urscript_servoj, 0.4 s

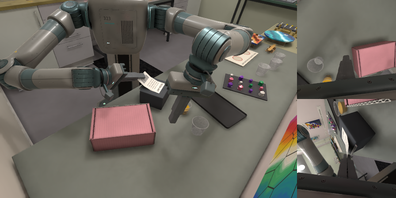R joints 72 28 -75 109 133 -53 60, 427 108 109, -50 80 -33, -27 -51 -82, 0. L joints 95 36 -79 82 -80 95 -127, 690 202 126, 2 -21 -98, 8 -97 21, 0. Torso joints 559. Base. Camera 1047 75 550, -73 8 -68, 7 100 5
servoj([1.2615, 0.4961, -1.3127, 1.8971, 2.3229, -0.9303, 1.0466]) # right
rq_move(255) # right
servoj([1.6657, 0.6351, -1.3750, 1.4307, -1.4021, 1.6623, -2.2251]) # left
rq_move(255) # left
set_torso([0.559])
set_base([0.000, 0.000, 0.0000])

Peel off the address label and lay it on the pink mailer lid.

servoj([1.4207, 0.5343, -1.2930, 1.9822, 2.3278, -0.8079, 1.2548]) # right
servoj([1.6678, 0.6348, -1.3744, 1.4306, -1.4010, 1.6640, -2.2244]) # left
set_torso([0.558])
